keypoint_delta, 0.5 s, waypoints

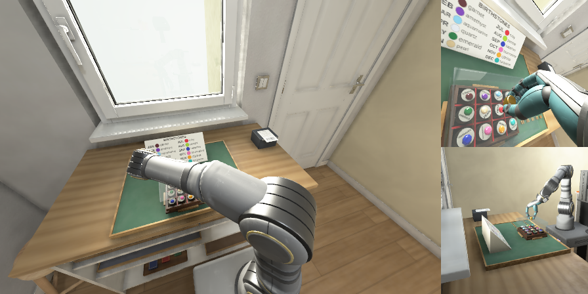R -152 444 361, 1 100 3, 42 -3 91, 12, tips 13 28 104, 18 53 105, 4 51 105. Base. Camera 569, 0 63 78, 100 0 0

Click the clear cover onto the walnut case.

R507511501506499511498499489t502519493i499486495m500494497 B500500500
